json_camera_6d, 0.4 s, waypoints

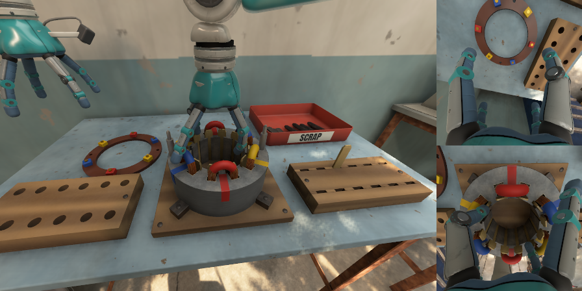R -5 -14 314, 0 80 60, 78 38 -50, 88, tips 0 -50 123, 96 0 109, 0 51 123, -96 0 108. L -323 -99 328, 0 82 58, 92 23 -32, 126, tips 0 73 123, 73 0 123, 0 -72 123, -73 0 123. Base. Head 0 36. Camera 1128, 0 -81 -58
{"right": {"position": [-0.005, -0.014, 0.314], "rotation": [0.628, -0.461, 0.627, 0.778, 0.376, -0.502], "gripper": 0.088, "thumb": [0.000, -0.050, 0.123], "index": [0.096, 0.000, 0.109], "middle": [0.000, 0.051, 0.123], "ring": [-0.096, 0.000, 0.108]}, "left": {"position": [-0.323, -0.099, 0.328], "rotation": [0.390, -0.531, 0.752, 0.921, 0.226, -0.318], "gripper": 0.126, "thumb": [0.000, 0.073, 0.123], "index": [0.073, 0.000, 0.123], "middle": [0.000, -0.072, 0.123], "ring": [-0.073, 0.000, 0.123]}, "base": [0.000, 0.000, 0.000], "head": [-0.001, 0.621]}

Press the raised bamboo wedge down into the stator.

{"right": {"position": [-0.005, -0.006, 0.319], "rotation": [0.627, -0.462, 0.628, 0.779, 0.364, -0.510], "gripper": 0.088, "thumb": [0.000, -0.052, 0.124], "index": [0.095, 0.000, 0.109], "middle": [0.000, 0.050, 0.124], "ring": [-0.095, 0.000, 0.109]}, "left": {"position": [-0.324, -0.098, 0.328], "rotation": [0.390, -0.531, 0.752, 0.921, 0.225, -0.319], "gripper": 0.126, "thumb": [0.000, 0.072, 0.124], "index": [0.073, 0.000, 0.123], "middle": [0.000, -0.072, 0.124], "ring": [-0.073, 0.000, 0.123]}, "base": [0.000, 0.000, 0.000], "head": [-0.001, 0.620]}
